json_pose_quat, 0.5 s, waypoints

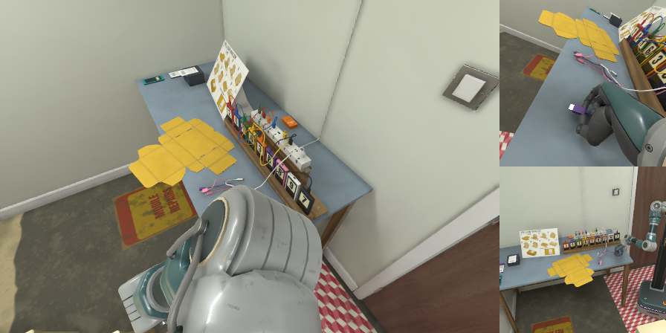R 138 -462 815, 21 9 -97, 40 -92 0, 2, tips 15 34 106, 18 58 108, 6 45 63, -10 43 56, -22 42 51. Base. Head -85 49. Camera 58 -82 1593, 6 -66 -75, -100 -9 0
{"arm": {"position": [0.138, -0.462, 0.815], "rotation": [0.024, -0.972, -0.202, -0.115], "gripper": 0.002, "thumb": [0.015, 0.034, 0.106], "index": [0.018, 0.058, 0.108], "middle": [0.006, 0.045, 0.063], "ring": [-0.010, 0.043, 0.056], "little": [-0.022, 0.042, 0.051]}, "base": [0.000, 0.000, 0.000], "head": [-1.483, 0.850]}

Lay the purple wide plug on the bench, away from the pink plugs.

{"arm": {"position": [0.138, -0.463, 0.815], "gripper": 0.000, "thumb": [0.020, 0.054, 0.095], "index": [0.023, 0.037, 0.093], "ring": [-0.010, 0.042, 0.056]}}
